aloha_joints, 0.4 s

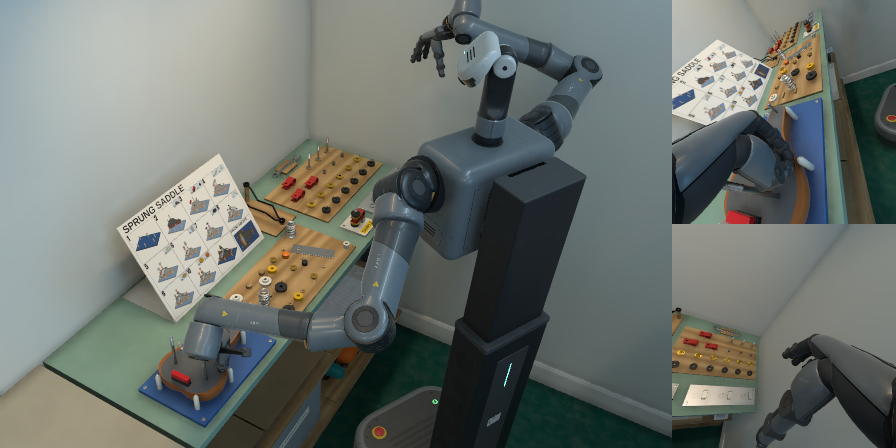R joints 61 87 -32 123 80 -84 53, 550 -254 497, 0 0 -100, 100 0 0, 96, tips 17 -13 122, 29 106 123, 6 107 125, -18 107 121. L joints -47 42 41 94 97 -71 -77, 176 613 75, -1 0 -100, -88 48 1, 1, tips 17 -39 121, 24 -53 123, 6 -59 125, -13 -40 61. Torso joints 756. Base. Camera -788 953 1287, 65 -44 -62, -54 -84 3
[-0.812, 0.734, 0.715, 1.646, 1.690, -1.247, -1.335, 0.01, 0.017, -0.039, 0.121, 0.024, -0.053, 0.123, 0.006, -0.059, 0.125, -0.013, -0.040, 0.061, 1.059, 1.514, -0.559, 2.153, 1.395, -1.475, 0.918, 1.00, 0.017, -0.013, 0.122, 0.029, 0.106, 0.123, 0.006, 0.107, 0.125, -0.018, 0.107, 0.121, 0.756, 0.000, 0.000, 0.000]

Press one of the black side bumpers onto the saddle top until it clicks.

[-0.787, 0.746, 0.698, 1.611, 1.688, -1.250, -1.341, 0.00, 0.016, -0.038, 0.122, 0.024, -0.055, 0.124, 0.006, -0.053, 0.123, -0.013, -0.041, 0.061, 1.069, 1.502, -0.566, 2.149, 1.389, -1.484, 0.921, 1.00, 0.017, -0.013, 0.122, 0.029, 0.106, 0.124, 0.006, 0.107, 0.125, -0.018, 0.107, 0.121, 0.756, 0.000, 0.000, 0.000]
